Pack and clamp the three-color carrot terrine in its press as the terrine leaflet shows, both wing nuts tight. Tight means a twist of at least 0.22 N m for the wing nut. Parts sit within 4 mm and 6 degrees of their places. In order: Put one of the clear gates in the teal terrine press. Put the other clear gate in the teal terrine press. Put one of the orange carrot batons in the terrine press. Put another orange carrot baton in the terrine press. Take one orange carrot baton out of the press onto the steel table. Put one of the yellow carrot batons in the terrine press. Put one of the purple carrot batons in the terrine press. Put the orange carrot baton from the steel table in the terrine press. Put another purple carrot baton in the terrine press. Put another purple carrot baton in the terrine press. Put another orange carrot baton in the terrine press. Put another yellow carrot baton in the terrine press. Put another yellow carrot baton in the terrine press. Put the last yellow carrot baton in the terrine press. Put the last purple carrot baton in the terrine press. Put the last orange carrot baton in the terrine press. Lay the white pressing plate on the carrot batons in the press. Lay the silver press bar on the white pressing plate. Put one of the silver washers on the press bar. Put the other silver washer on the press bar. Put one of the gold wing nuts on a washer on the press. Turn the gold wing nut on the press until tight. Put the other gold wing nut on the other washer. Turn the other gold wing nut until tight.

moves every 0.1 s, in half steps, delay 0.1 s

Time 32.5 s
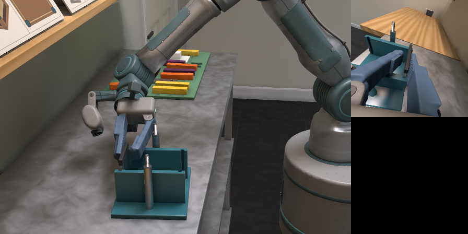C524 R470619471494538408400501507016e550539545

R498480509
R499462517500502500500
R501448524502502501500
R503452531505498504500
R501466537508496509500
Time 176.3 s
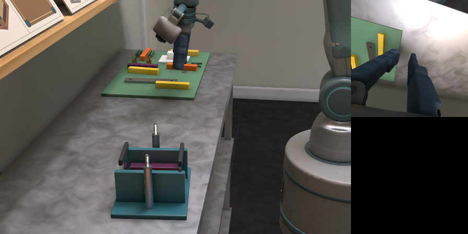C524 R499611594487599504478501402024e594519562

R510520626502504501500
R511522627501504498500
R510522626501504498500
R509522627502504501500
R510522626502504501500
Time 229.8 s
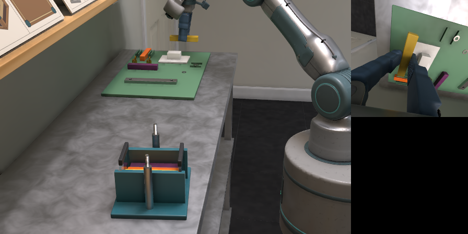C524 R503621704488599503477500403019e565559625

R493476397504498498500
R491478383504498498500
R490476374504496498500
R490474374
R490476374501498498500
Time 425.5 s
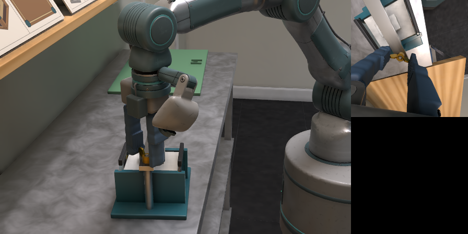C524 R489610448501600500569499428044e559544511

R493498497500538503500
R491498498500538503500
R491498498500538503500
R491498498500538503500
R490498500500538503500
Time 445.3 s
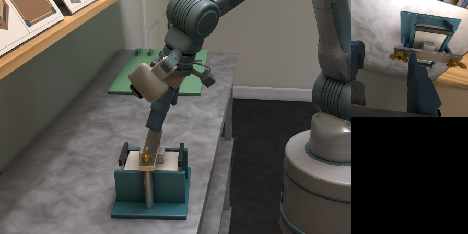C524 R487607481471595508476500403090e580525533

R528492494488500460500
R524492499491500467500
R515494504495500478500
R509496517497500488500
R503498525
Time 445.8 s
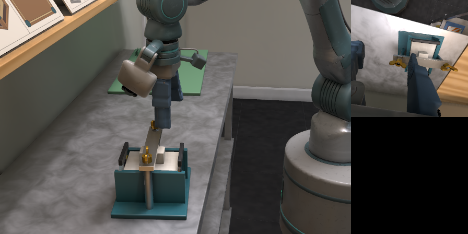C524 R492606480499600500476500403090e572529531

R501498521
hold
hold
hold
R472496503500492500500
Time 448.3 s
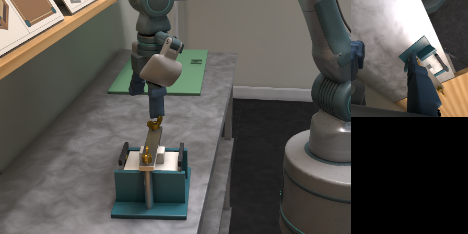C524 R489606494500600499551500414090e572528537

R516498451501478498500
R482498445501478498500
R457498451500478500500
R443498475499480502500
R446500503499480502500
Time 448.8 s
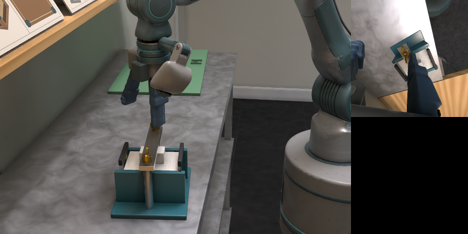C524 R486606483500600501567500426090e569530532

R468498536497478500500
R493496556499478502500
R524496560500480500500
R548496549500480500500
R556496519500480500500
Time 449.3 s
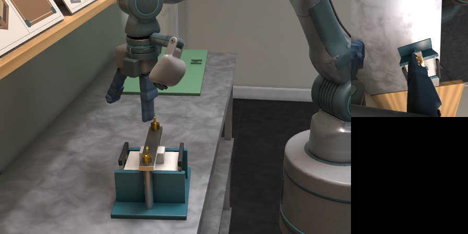C524 R483607493500600500580500441090e567531535

R552498490502478501500
R529500457502478501500
R507498439501478498500
R479498440500478497500
R458498453498480499500
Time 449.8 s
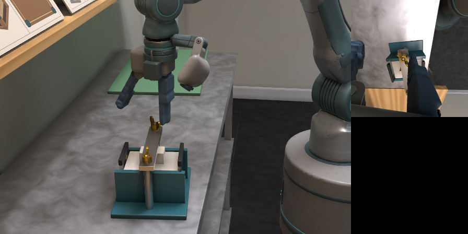C524 R490606486500600500591501458090e573528534

R452498487500480500500
R458498520500478500500
R476498550499478502500
R500498567499480502500
R528496561499480502500
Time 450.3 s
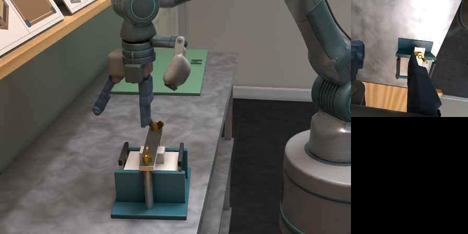C524 R480607488500600500597500477090e564533531

R546496539500478500480
R549496503500478500500
R542496472500480500468
R538496472
R534494486501496498500
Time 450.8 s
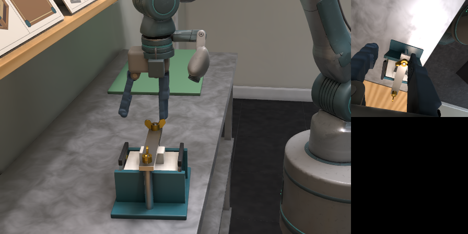C524 R490607491499600500600501496059e573527536

R523490493
R512490492
hold
hold
hold
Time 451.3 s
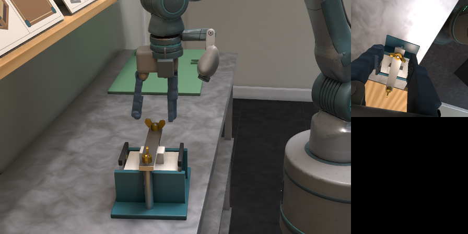C524 R494606489500600500600500497058e575526536

R503496500
hold
hold
hold
R501502496499510502500
R499506492500522503500
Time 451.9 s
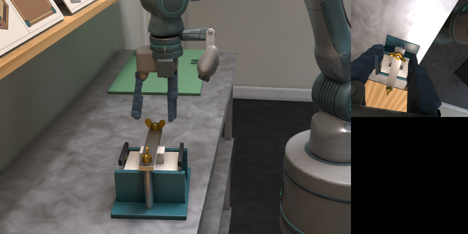C524 R494606489500600500600500496058e575526536

R497506488502528501500
R497506488500528500500
R496510492500520500500
R497510498500512500500
R498504499
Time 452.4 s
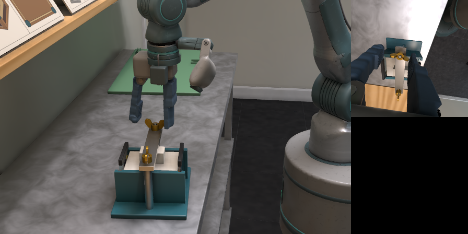C524 R493609486500600501597500474058e573528534

hold
hold
R500498503499500502460
R500498503499500502460
R500498503500500500460
R502498501502500501460
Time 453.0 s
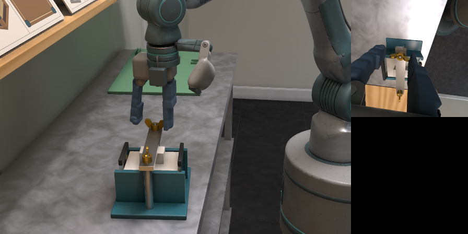C524 R492609486500600500596500472046e573528534

R502498501502500501490
R502498501500498500490
R502498501500498500490
hold
hold
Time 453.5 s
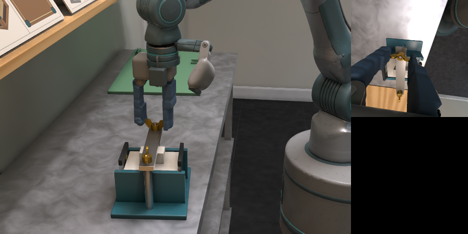C524 R492609486500600500596500473044e573528534

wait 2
R500498497499516502500
R499498494499532502500
R499498494499536502500
R498498496499536502500
R497498495499536502500
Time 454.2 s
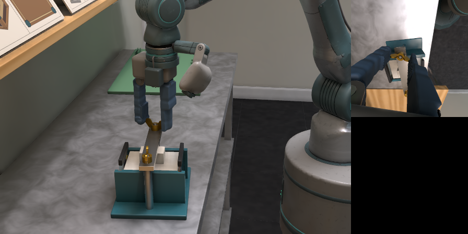C524 R492609485500600500588500453044e572528533

R497498495502536501500
R497498495502536501500
R495498496500536503500
R495498496499536504500
R495498496500536503500
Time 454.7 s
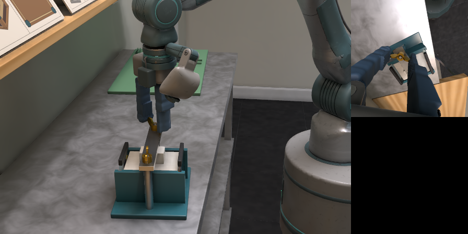C524 R491609483500600500567500426044e571529532

R495498496500536503500
R494498498500536503500
R494498498500538503500
R494498498500538503500
R494498498500536503500
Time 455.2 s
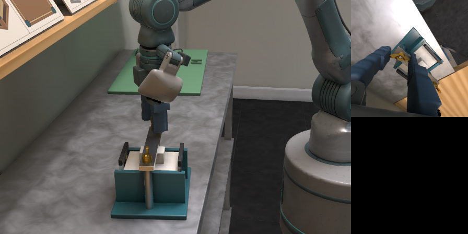C524 R489609482500600500538500407044e569530531

R493498499500536503500
R493498499500536503500
R493498499502538501500
R493498499502538501500
R494498501500534503500
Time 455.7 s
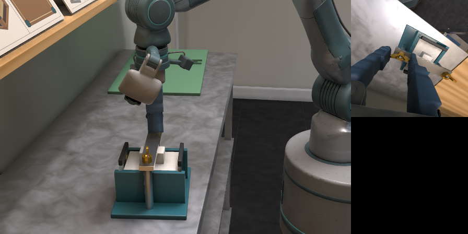C524 R487609482500600501504501400044e568531530

R499496502499522502500
R502496501
hold
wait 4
R503498500499502502512
hold
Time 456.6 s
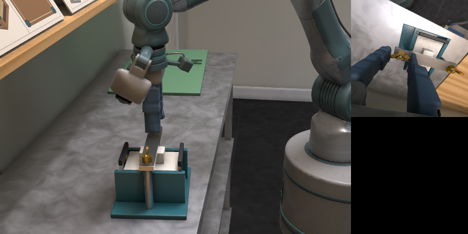C524 R486609482500600501492501400044e567532530

hold
hold
hold
hold
R503484500
R502470497500500500503
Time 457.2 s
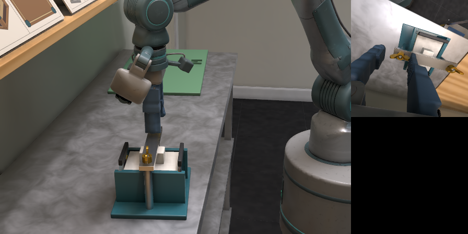C524 R486609482499600500491500400056e567531530

R505454497
R512444497500500500515
R529442495
R545446495500500500514
R555448492
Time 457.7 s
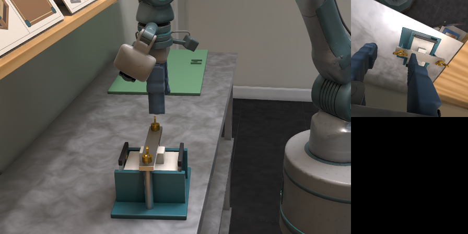C524 R490596480499600500491500400075e570530531

R553450491500500500507
R543462494
R531476497
R517488498
hold
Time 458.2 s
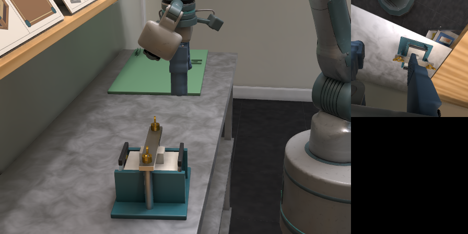C524 R501587478499600500491500400090e578526534

hold
hold
hold
hold
hold
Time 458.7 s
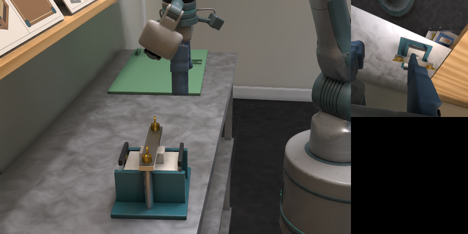C524 R501587478499600500491500400090e579526534

hold
hold
hold
hold
hold
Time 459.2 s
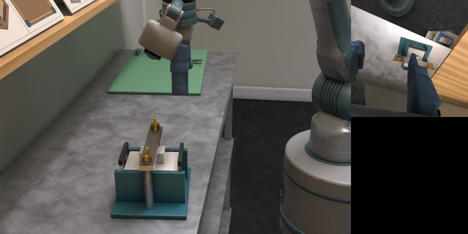C524 R501587478499600500491500400090e579526534

done
